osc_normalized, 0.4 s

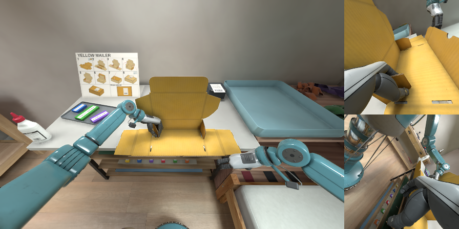R 349 -253 927, 26 0 -97, 5 100 1, 67, tips 15 6 124, 21 88 125, 4 88 125. L 532 82 917, -24 -15 -96, -46 89 -2, 0, tips 16 -38 124, 21 -51 126, 5 -52 123. Base. Head 0 42. Camera 130 0 1429, 74 0 -67, 0 -100 0

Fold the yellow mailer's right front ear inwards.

[0.013, -0.147, -0.027, 0.006, 0.057, -0.028, -0.39, 0.000, 0.000, 0.000, 0.000, 0.000, 0.000, 0.000, 0.000, 0.000, 0.000, 0.000, 0.000, 0.000, 0.000, 0.000, 1.00, 0.000, 0.000, 0.000, 0.000, 0.000, 0.000, 0.000, 0.000, 0.000, 0.000, 0.000, 0.000, 0.000, 0.000]
